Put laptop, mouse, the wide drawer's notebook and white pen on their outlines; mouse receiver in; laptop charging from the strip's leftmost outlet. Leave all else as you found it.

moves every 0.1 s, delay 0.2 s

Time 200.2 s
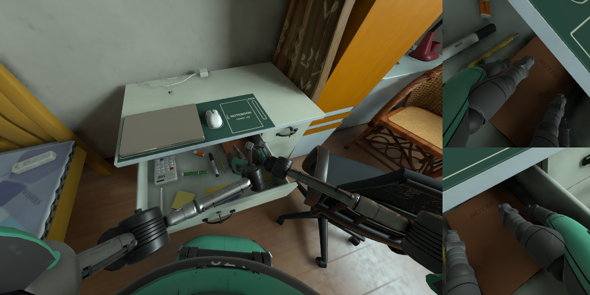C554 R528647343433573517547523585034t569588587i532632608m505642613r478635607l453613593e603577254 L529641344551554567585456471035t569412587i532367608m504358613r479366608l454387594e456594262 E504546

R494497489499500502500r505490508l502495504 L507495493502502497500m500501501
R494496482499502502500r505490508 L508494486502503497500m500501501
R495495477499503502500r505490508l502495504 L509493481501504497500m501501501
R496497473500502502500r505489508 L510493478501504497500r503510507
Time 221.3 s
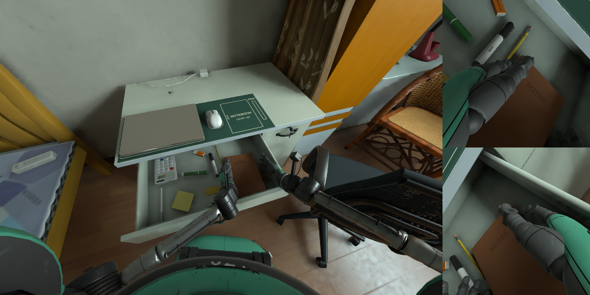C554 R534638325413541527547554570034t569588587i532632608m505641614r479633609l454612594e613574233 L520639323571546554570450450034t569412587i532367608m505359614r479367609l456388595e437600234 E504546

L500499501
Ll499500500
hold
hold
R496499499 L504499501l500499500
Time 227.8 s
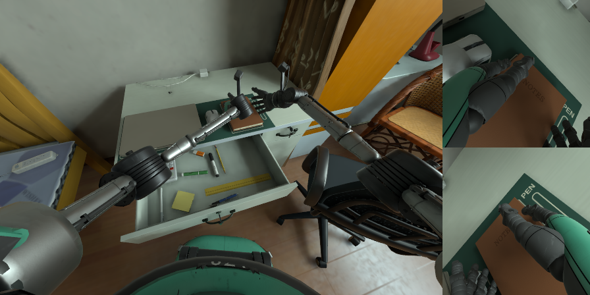C554 R528603390411542518539551577034t569588587i532632608m505641613r479633609l454611595e587565281 L523605390558551564581456462034t569412587i532367608m506359614r479368609l454389595e457572290 E504546

Rm499499501 Lr502517510l503512508
R483501495 L515496500
R483503496 L514498500
R483504496l501489507 L514499500
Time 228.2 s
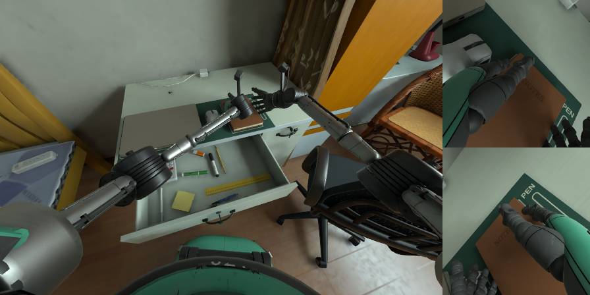C554 R528603390411542518539551577034t569588587i532632608m506641614r479633609l454611595e587565281 L523605390558551564581456462034t569412587i532367608m506359614r479367609l453388594e457572290 E504546

R483503496m499499501 L514500501
R500499500500500500500r504482511 L500499500500500500500l504513508
Lr502517511
Rm499500501l500492504
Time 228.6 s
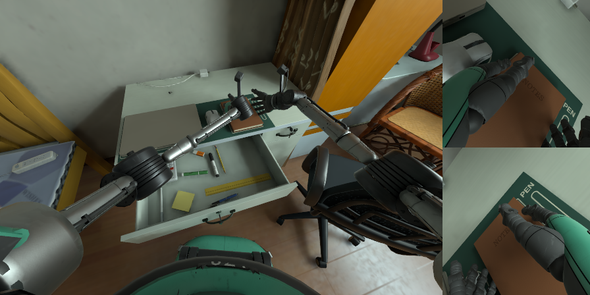C554 R529605390412544518540549577034t569588587i532632608m506641614r480630611l454609597e587565281 L523607390556553564583458462034t569412587i532367608m506359614r480371611l455391597e458572290 E504546

Rm500501500r503490505l500497501 Lr501508505l502504503
Rm501500499r503491505l499498500 Lr501506504l501503502
Rm501500499r502493504l499500500 Lr500505503l501502501
Rr502494504l499501499 Lr500504503l501501501
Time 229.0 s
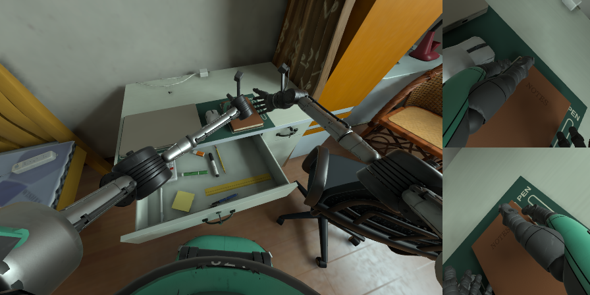C554 R530605391412544518541549577034t569588587i532632608m505641615r480627613l455605599e587565281 L522607390556553564583458463034t569412587i532367608m506359614r480374614l455394599e457572290 E504546

R494499498r502494504l499502499 L505498500r500504502l501500500
R494500498r502494504 L504499500r500503502l501500500
R496501499r502494503l499501499 L502500499r501503501l501500500
R502501500r502495503l499501499 L497500498r501502501l500499500
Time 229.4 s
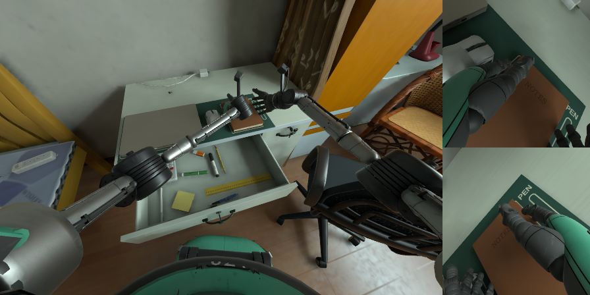C554 R529605390412544518540550577034t569588587i532632608m506641614r480630611l454609597e587565281 L522607390556552564582457462034t569412587i532367608m506359614r479371612l455392597e457573290 E504546

R508499502l499502499 L492500497l499499499
R512499503r502497502l499503498 L489500497r500501500
R513497504r500501500 L490498497r500497498l498498498
R509491503r498506496l499502498 L493491498r499495496
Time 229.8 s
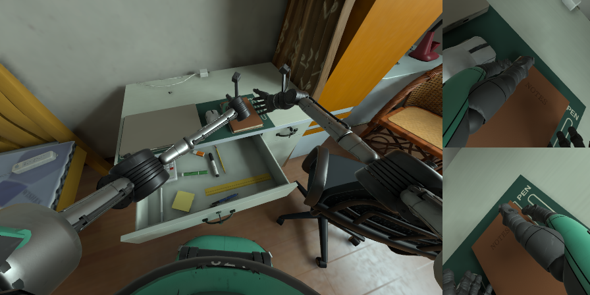C554 R532605391411542518539550577034t569588587i532632608m506641614r481626614l454610596e587565281 L520606389557551564581456462034t569412587i532367608m506359614r480373613l456392597e454574289 E504546

R504481500r498506496 L498481498r499495497l498497498
R502468495r498505496l500501500 L501469495e494495505
R503460489l501500500 L503461490l500499499e494493506
R505457483 L505457484
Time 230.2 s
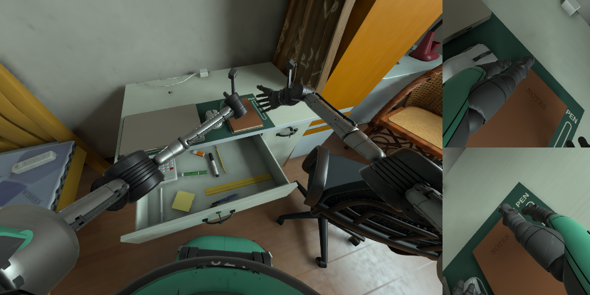C554 R534598391411542518539551577034t569588587i532632608m506641614r479632610l453612594e590563280 L519599388557551564581456462034t569412587i532367608m506359614r479367609l453388595e451574289 E504546

R505461481 L506461481
R503476487 L504477487
L502492495
hold
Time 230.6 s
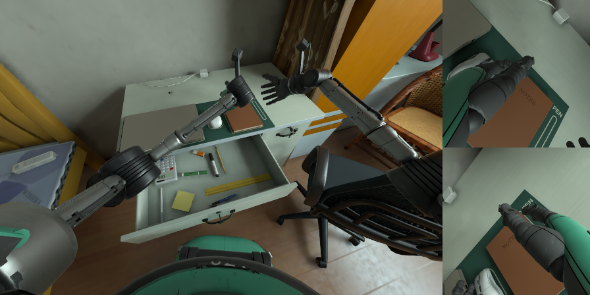C554 R536583385411542518540550577034t569588587i532632608m506641614r479633609l454612595e598559277 L520585382557551564581456462034t569412587i532367608m506359614r479367609l454388594e450573291 E504546

hold
hold
R500499499
R500499499 L500499499
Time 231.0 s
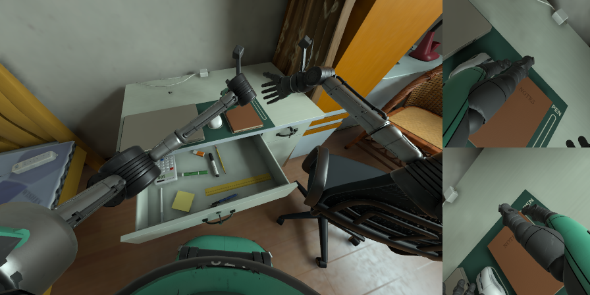C554 R536583385411542518539551577034t569588587i532632608m506641614r479633609l454612594e599559277 L521585382558551564581456462034t569412587i532367608m506359614r479367609l454388594e450573290 E504546

R500499499 L500499500
L500499500
hold
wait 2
Rt502497502i499498501m500498502
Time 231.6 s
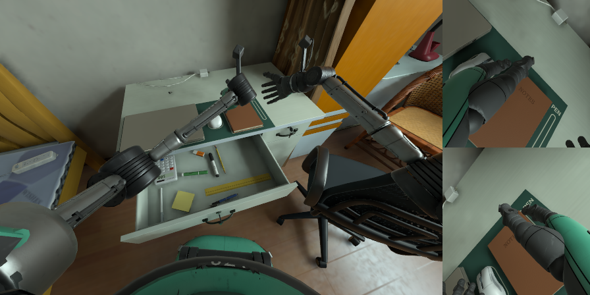C554 R536583384411542518539551577034t569588587i532632608m506641614r479633609l454612594e599559277 L521585382558550564581456462034t569412587i532367608m506359614r479367609l454388594e450573290 E504546

Rt506476516i494492507m499478510r501488507l500498502
Rt492442533i488483512m498429506r505449512l506478510
Rt459416535i488478513m500412476r510415487l519440501
Rt446428522i490481510m502432451r510423457l523432472
Rt455457506m503471455r504459448l515453459
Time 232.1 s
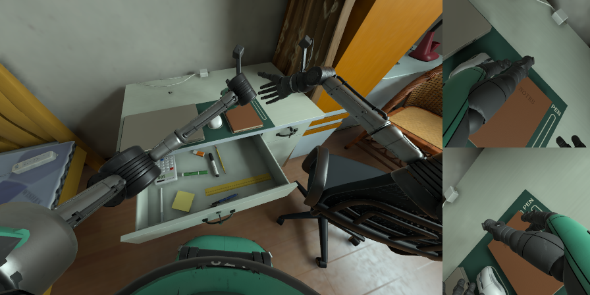C554 R536583384411542518539551577044t562536619i521617619m503573620r486581619l464586605e599559277 L521585382558551564581456462034t569412587i532367608m506359614r479367609l454388594e450573290 E504546

Rt478478497r501491468l508485465
Rt491490497i499499500l503500484
Rr500500496
Rl501500498e505492501
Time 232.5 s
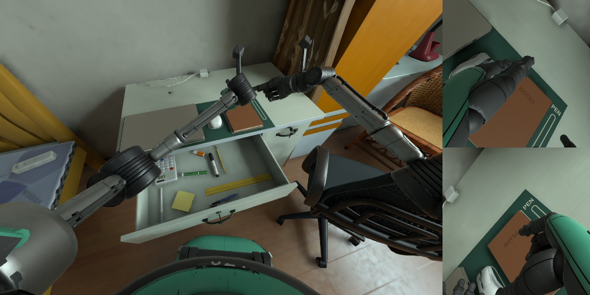C554 R536583384411542518539551577069t517490624i516604624m506544575r490540568l478539562e599559277 L521585382558550564581456462034t569412587i532367608m506359614r479367609l454388594e450573290 E504546

R500499500e509483503
Re511477503
Re510476503
Re508476503
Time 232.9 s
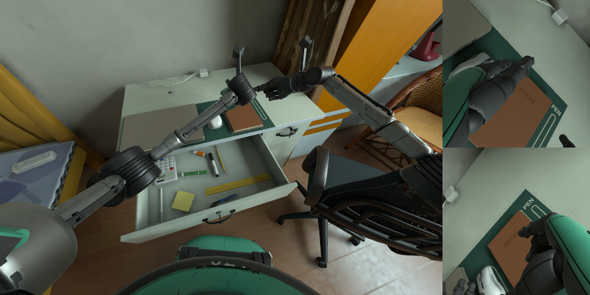C554 R536583384411542517539551577070t515488623i516602625m506544575r490540566l479539560e602554277 L521584382558551564581456462034t569412587i532367608m506359614r479367609l454388594e450573290 E504546

R500499500e506476504
Re505476504
R500499500e504477504
Re502477504
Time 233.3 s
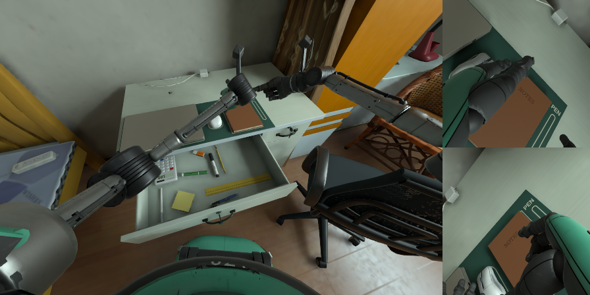C554 R536583385411542517539551577070t515488623i516602625m506544575r490540566l479539560e604544279 L521585382558551564581456462034t569412587i532367608m506359614r479367609l454388594e450573290 E504546

Re501477503
R500498500501500500500e500479503
Re499487503
R500499500
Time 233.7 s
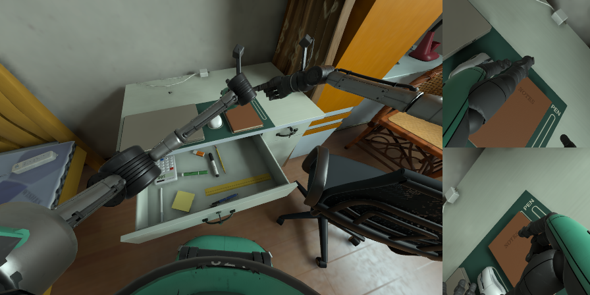C554 R536583384411542518539551577070t515488623i516602625m506544575r490540566l479539560e605535281 L521584382558550564581456462034t569412587i532367608m506359614r479367609l454388594e450573290 E504546

hold
hold
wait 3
R498501493503494498500t500508501i500497500 L489502495501506504500i501496496m500502501r501503502l501503502
R496503487506487496500t500513501i500491500 L479504490502512508500i500502501m500504502r501506504l502505504
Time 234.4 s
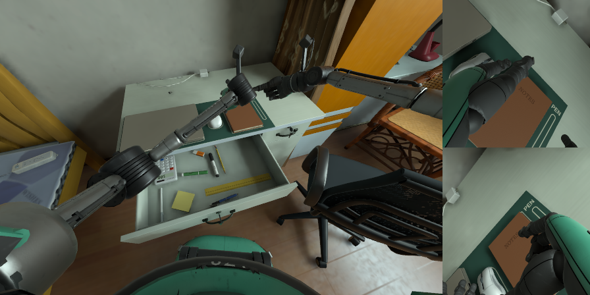C554 R536583385411542518539550577070t515488623i516602625m506544575r490540566l479539560e605534281 L521585382558551564581456462034t569412587i532367608m506359614r479367609l454388594e450573290 E504546

R494505483508484495500t500515500i500489500 L473506487503515511500i499506504m500505503r501506504e459505494
R494504483508483495500t500512495 L474505487503516511500i499505503m500505503e459501493
R494504483508483495500t499512488i499492490 L474506488502516511500i501492492m500502502l500501500e460500492
R494504484508483495500t500512484i500489483 L475506488502516510500i501495495m500508505r501506504l501504502e462498490
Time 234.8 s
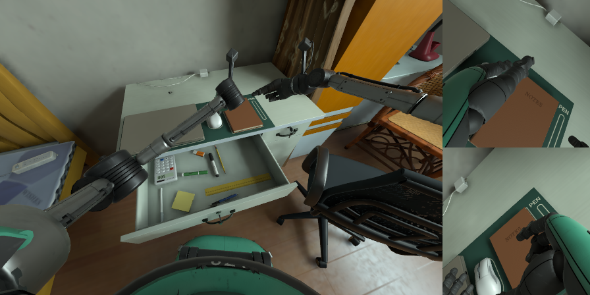C554 R534584379411546506527542587050t516502624i516591626m506544575r490540566l479539560e607538278 L513586377561556557579467447029t569412587i531374613m506363617r480373613l455392598e436575288 E504546

R494505483508484495500t501510487i501490484 L475506488503515510500t499500500i500501499m500514507r501512506l502508504e462496490
R494504484508484495500t501511493i501490491 L475505488503515510500t499499499i499509505m500519509r502517508l503512506
R494505483508483495500t501510497i501490497 L475506487502515511500i499505502m500518507r502516506l503511505
R493504484508483495500t501512499i501490499 L475505487502515511500t501501500i501495495m500488494r499489494l498493496
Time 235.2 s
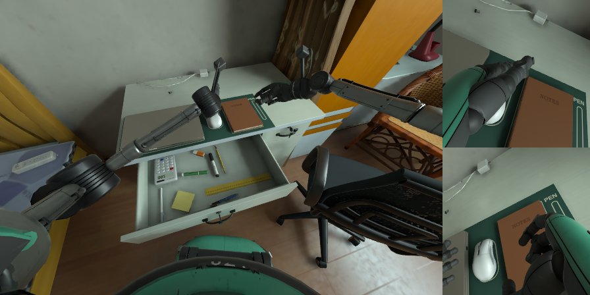C554 R532586371415552491508530595029t516517608i516578609m506544575r490540566l479539560e608542276 L502589372563563545569481430022t568412587i531375614m506375624r481382618l457399601e420573284 E504546

R492505484508483495500i501492500 L475505488503515510500
R491506484508484495500 L475506488503516510500
R490507483508484495500i501496500 L475506488503516511500
R488509480508483495500t500497500 L475505488502515511500
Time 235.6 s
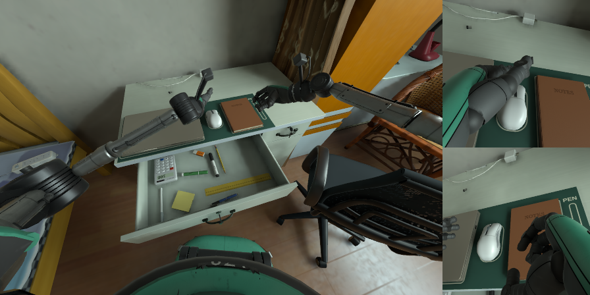C554 R530589364423560478487519597011t517529606i517567608m506544575r490540566l479539560e608545276 L492592366561571534554494416025t569412586i531376615m506368621r480376615l456395599e406569278 E504546

R485510478508483495500t500499500i500498500e498503500 L475505488502515510500e472479487
R483513477508484495500t500500499i500497499e498502501 L475505487503515510500
R481513477508484495500t501512495i502487494m500500497r500501498l500501498 L475505487503515510500
R481515477508484495500t500502499i500498499m500500499r500501500l500501500 L476506487502515511500
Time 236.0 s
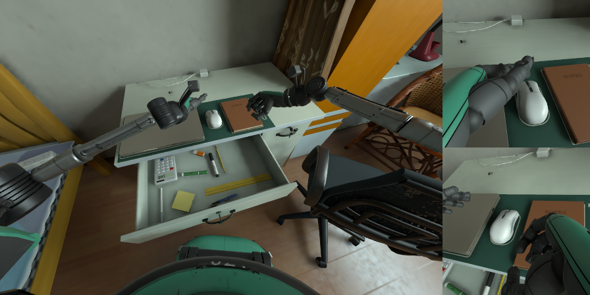C554 R525593356434568468465509593010t517529606i518564608m506544575r490540566l479539560e607547276 L481595361556579524534504406027t569413587i532375614m506366619r480374613l456394598e394561272 E504546

R480514477508483495500t500499501i499503501m500500501 L476506488502515511500
R481514478508483495500m500500502r500500501 L476505488502515510500
R481514477508484495500 L476505487503516510500
R480514477508484495500i500501501 L476505487503516510500
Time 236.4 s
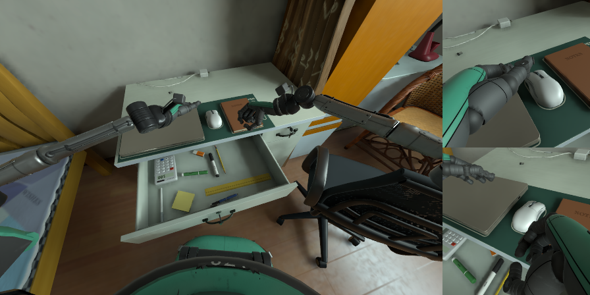C554 R517599346447577463444502583005t517532605i518561607m506544574r490541566l478540559e605550277 L471597355547587516512512401027t569413587i532375614m506366619r480374613l456394598e386553266 E504546

R480515477508483494500 L476505487503515511500
R480515477508483494500 L476506487502515511500
R480514477508484495500e492501507 L476506487502515511500
R481514476508484495500 L476506487502515510500
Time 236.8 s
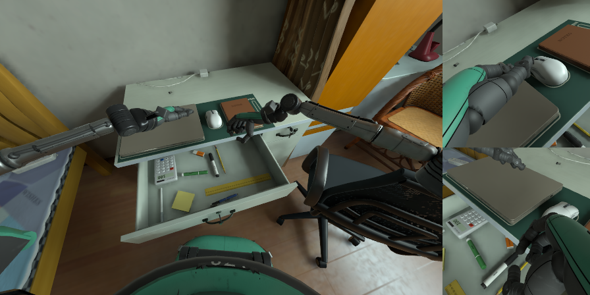C554 R509607335465585462424497565008t517531606i518563608m506544574r490540566l478540560e602552278 L460600349535593510485516402027t569413587i532375614m506366619r480374613l456394598e381545260 E504546

R481514477508484495500 L476506487503516510500
R480514477508484495500 L476506487503516511500
R480514476508484495500 L477506486503515511500
R481514476508483495500 L477505486502515511500
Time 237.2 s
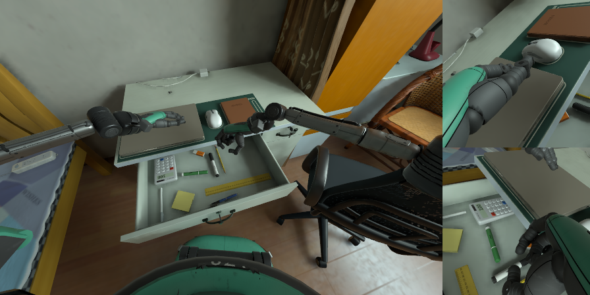C554 R502612327477591465412497548008t517531606i518563608m506544574r490540566l478540560e598553281 L450603344524597508465516408027t569413587i532375614m506366619r480374613l456394598e377539254 E504546

R481515476508483495500 L476506486502516511500
R482514477507485495500 L478506488502515510500
R488508485504491497500 L486504492502509506500
R496502495502497499500
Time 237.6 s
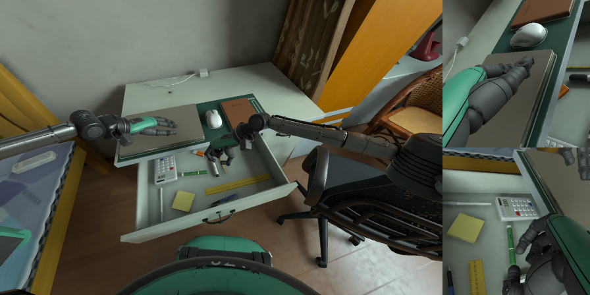C554 R495618317491596472403499526008t517531606i518563608m506544574r490540566l478540560e592554284 L440605339510599508444512418027t569413587i532375614m506366619r480374613l456394598e375534249 E504546

L500500499500501501500
hold
hold
hold
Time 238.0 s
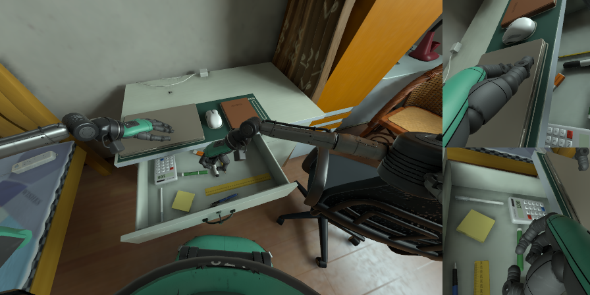C554 R493620315495597475402500520008t517531606i518563608m506544574r490540566l478540560e591555284 L438606337506599508439511422027t569413587i532375614m506366619r480374613l456394598e375534248 E504546

hold
hold
R500500500 L499500500
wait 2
L500500500
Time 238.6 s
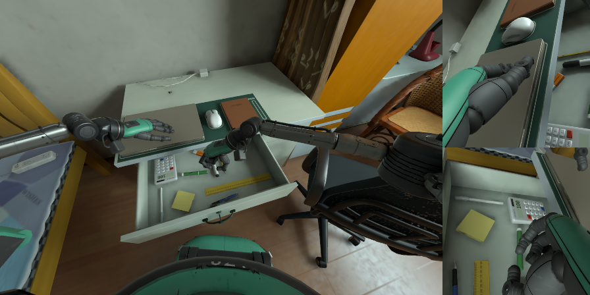C554 R493620315495597475402500521008t517531606i518563608m506544574r490540566l478540560e591555284 L437606337506599508439511422027t569413587i532375614m506366619r480374613l456394598e375534248 E504546

hold
B500501504
B499503514
B498507530
B497510546
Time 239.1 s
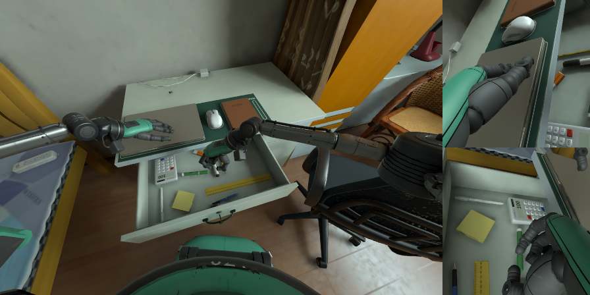C554 R493620315494597475402500521008t517531606i518563608m506544574r490540566l478540560e591555284 L437606337506599508439510422027t569413587i532375614m506366619r480374613l456394598e375534248 E504546

B496513558
B495515567
B495516572
B495516574
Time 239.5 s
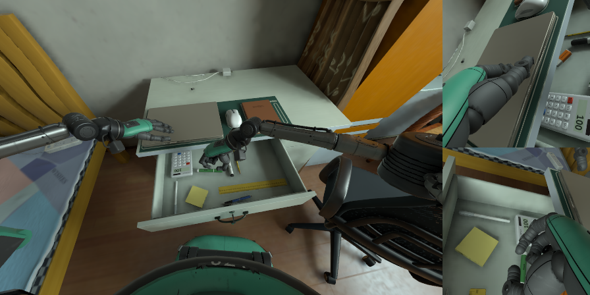C554 R493620315494597475402500521008t517531606i518563608m506544574r490540566l478540560e591555284 L437606337506599508439510422027t569413587i532375614m506366619r480374613l456394598e375534248 E504546

B495515571
B496514565
B497511554
B497509541
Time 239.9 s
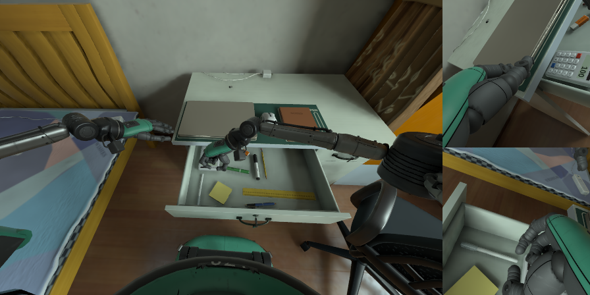C554 R493620315495597475402500521008t517531606i518563608m506544574r490540566l478540560e592555284 L437606337507599508439511422027t569413587i532375614m506366619r480374613l456394598e376534248 E504546

B498505525
hold
hold
hold
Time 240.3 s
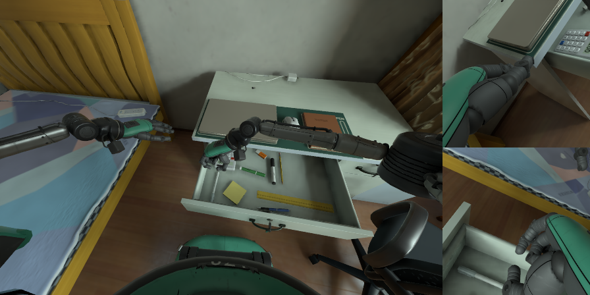C554 R493620315495597475402500521008t517531606i518563608m506544574r490540566l478540560e592555285 L438606338507599509439511422027t569413587i532375614m506366619r480374613l456394598e376534249 E504546

hold
hold
R499518497
R499537496500499500500
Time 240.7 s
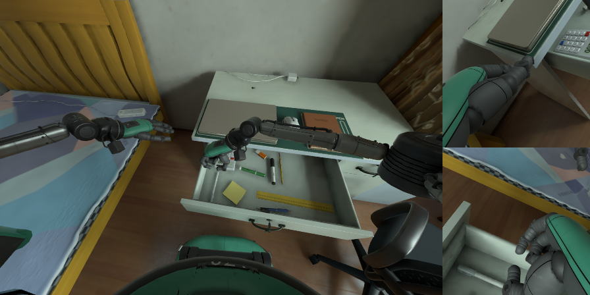C554 R493620315495597475402500521008t517531606i518563608m506544574r490540566l478540560e591555284 L437606337506599508439511422027t569413587i532375614m506366619r480374613l456394598e375534248 E504546

R499548494
R498547495500499500500
R498546494500498500500e485519496
R498543495
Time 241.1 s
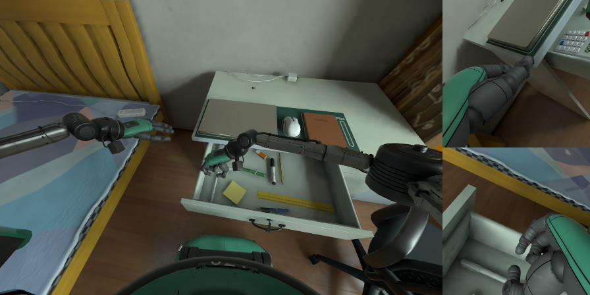C554 R493637313495596474402500519008t517531606i518563608m506544574r490540566l478540560e587563282 L437606337506599508439510422027t569413587i532375614m506366619r480374613l456394598e375534248 E504546

R499527497
R500510499
R500500500501500500500
hold
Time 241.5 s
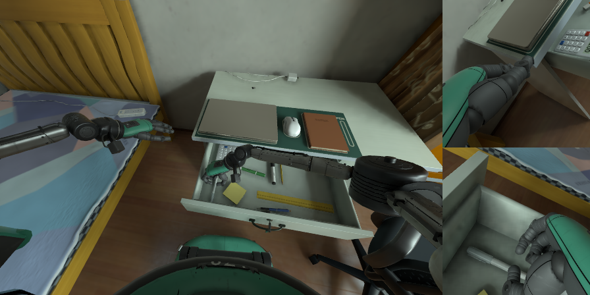C554 R492649312495596474402500518008t517531606i518563608m506544574r490540566l478540560e583568281 L437606337506599508439511422027t569413587i532375614m506366619r480374613l456394598e375534248 E504546

R500501500
R499509501500501500500
R498519501500502500500
R499524501
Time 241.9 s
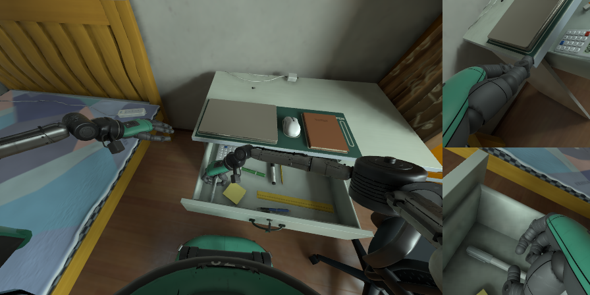C554 R492650312495597474402500518008t517531606i518563608m506544574r490540566l478540560e582569281 L437606337506599508439511422027t569413587i532375614m506366619r480374613l456394598e375534248 E504546

R500522501
R501513500
hold
hold
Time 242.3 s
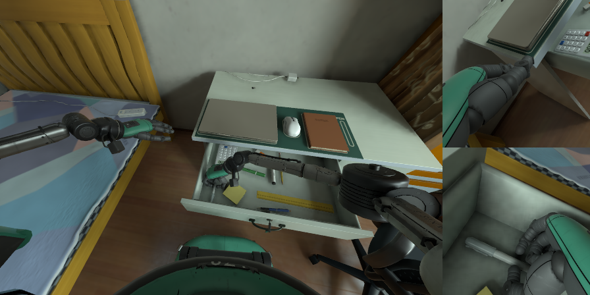C554 R492659312495596474402500520008t517531606i518563608m506544574r490540566l478540560e578573279 L437606337506599508439511422027t569413587i532375614m506366619r480374613l456394598e375534248 E504546

hold
R500500500
hold
R500502500
R500504500
R500505500
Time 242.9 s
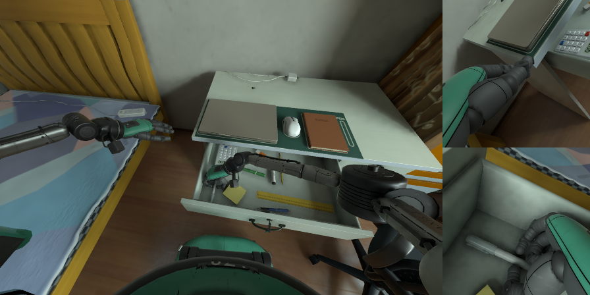C554 R492659312495597474402500520008t517531606i518563608m506544574r490540566l478540560e578573279 L437606337506599508439511422027t569413587i532375614m506366619r480374613l456394598e375534248 E504546

R500499500
hold
Rt500500501i499501500
hold
